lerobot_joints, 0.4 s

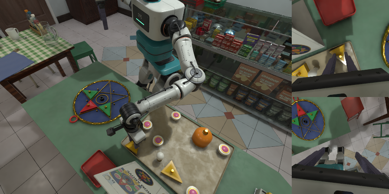R joints 121 39 -82 113 -56 104 -90, 332 -138 321, 0 0 -100, -17 -99 0, 128. L joints 63 67 -63 69 80 -89 7, 475 542 40, 0 0 -100, 13 -99 0, 34. Torso joints 355. Base. Camera 569 815 731, -32 -55 -77, -87 49 1
{"right_j1.pos": 121.4, "right_j2.pos": 38.7, "right_j3.pos": -82.2, "right_j4.pos": 112.6, "right_j5.pos": -55.9, "right_j6.pos": 104.2, "right_j7.pos": -90.4, "right_grip.pos": 100, "left_j1.pos": 63.5, "left_j2.pos": 67.3, "left_j3.pos": -62.6, "left_j4.pos": 69.4, "left_j5.pos": 79.7, "left_j6.pos": -89.1, "left_j7.pos": 7.1, "left_grip.pos": 27, "t1.pos": 355.2, "forward.pos": 0.0, "left.pos": 0.0, "turn_left.pos": 0.0}

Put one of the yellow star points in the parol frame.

{"right_j1.pos": 121.4, "right_j2.pos": 38.7, "right_j3.pos": -82.2, "right_j4.pos": 112.6, "right_j5.pos": -55.9, "right_j6.pos": 104.2, "right_j7.pos": -90.4, "right_grip.pos": 100, "left_j1.pos": 63.5, "left_j2.pos": 67.3, "left_j3.pos": -62.6, "left_j4.pos": 69.4, "left_j5.pos": 79.7, "left_j6.pos": -89.1, "left_j7.pos": 7.1, "left_grip.pos": 0, "t1.pos": 355.2, "forward.pos": 0.0, "left.pos": 0.1, "turn_left.pos": 0.0}
